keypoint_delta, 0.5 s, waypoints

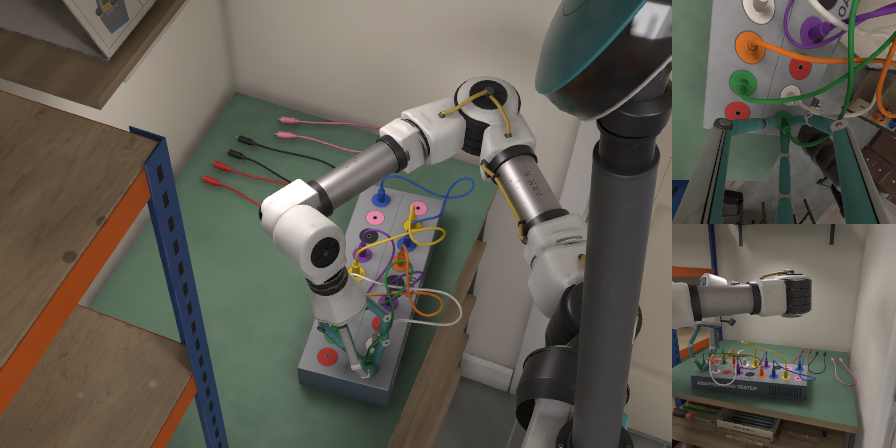R 41 1412 813, 29 95 -12, 83 -31 -46, 8, tips 0 -11 197, 9 6 197, -7 6 197. Base. Camera 1486, -1 79 61, 100 1 0

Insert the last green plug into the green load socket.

R525484490433507530469515510t500491503i509504502m491503502 B500500500
